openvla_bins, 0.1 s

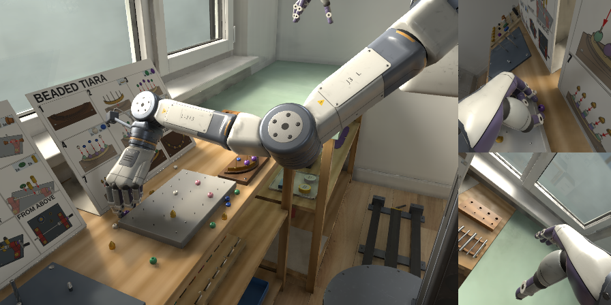R 280 -447 1183, 1 90 44, -89 -19 41, 96, tips 15 -12 123, 21 106 124, 4 106 125, -13 107 122, -28 104 102. L -227 121 780, -2 89 45, 40 -40 82, 12, tips 15 -28 124, 15 -66 126, 6 -43 74, -10 -40 66, -22 -39 59. Base. Camera 475, -1 -90 -44

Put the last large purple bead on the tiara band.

128 128 128 128 128 128 255 128 128 128 128 128 128 128 128 128 128 128 128 128 128 128 128 129 129 128 128 128 33 128 128 128 128 128 128 128 128 128 128 128 128 128 128 128 128 128 128
